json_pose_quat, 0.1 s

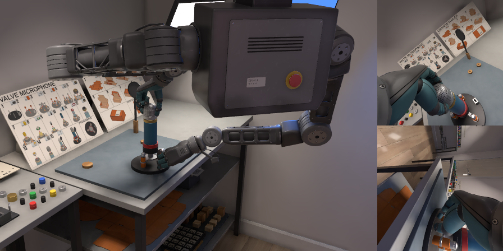R 357 168 37, 67 40 -62, -50 87 2, 5, tips 14 33 124, 15 61 125, 6 44 74, -10 40 66. L 416 202 235, 0 1 -100, -77 -64 0, 42, tips 15 -18 124, 24 -75 126, 6 -75 125, -10 -40 63. Base. Camera -975 498 738, 89 -28 -37, -29 -96 3
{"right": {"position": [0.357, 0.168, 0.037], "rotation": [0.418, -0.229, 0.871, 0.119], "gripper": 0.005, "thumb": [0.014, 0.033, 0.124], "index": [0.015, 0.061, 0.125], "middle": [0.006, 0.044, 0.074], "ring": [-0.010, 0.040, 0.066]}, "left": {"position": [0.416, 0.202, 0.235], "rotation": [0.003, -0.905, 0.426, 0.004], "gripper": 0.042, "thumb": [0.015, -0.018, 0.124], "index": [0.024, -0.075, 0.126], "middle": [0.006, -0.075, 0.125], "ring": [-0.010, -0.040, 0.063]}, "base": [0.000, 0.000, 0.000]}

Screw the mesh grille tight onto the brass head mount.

{"right": {"position": [0.355, 0.163, 0.024], "rotation": [0.408, -0.234, 0.875, 0.111], "gripper": 0.006, "thumb": [0.020, 0.031, 0.126], "index": [0.018, 0.058, 0.126]}, "left": {"position": [0.415, 0.202, 0.234], "rotation": [0.001, -0.796, 0.605, 0.006], "gripper": 0.028, "thumb": [0.016, -0.034, 0.122], "index": [0.023, -0.065, 0.124], "middle": [0.006, -0.067, 0.123], "ring": [-0.010, -0.040, 0.060]}}
